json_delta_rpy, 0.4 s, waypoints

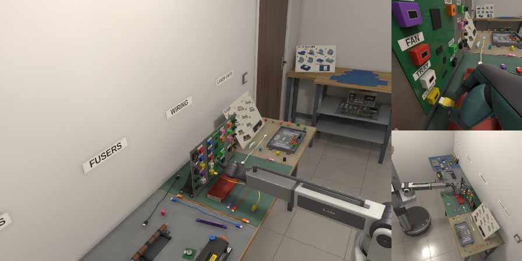R 812 -355 921, 62 -14 -77, -21 -98 1, 0, tips 16 29 122, 18 54 120, 7 33 70, -8 29 64, -17 31 57. Base. Camera 378 980 1964, 34 -81 -47, -93 -36 -6

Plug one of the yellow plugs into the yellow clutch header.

{"arm": {"position": {"x": 7.0, "y": -0.4, "z": -0.7}, "rotation": {"roll": 0.1, "pitch": 0.0, "yaw": 0.4}, "thumb": {"thumb_x": 2.5, "thumb_y": 11.2, "thumb_z": -3.1}, "index": {"index_x": 0.0, "index_y": -7.6, "index_z": -1.9}, "middle": {"middle_x": -0.1, "middle_y": 0.0, "middle_z": 0.4}, "ring": {"ring_x": -0.4, "ring_y": 0.4, "ring_z": -0.5}, "little": {"little_x": 1.1, "little_y": 0.2, "little_z": 0.3}}, "base": {"forward": -0.1, "left": -0.2, "turn_left": 0.0}}
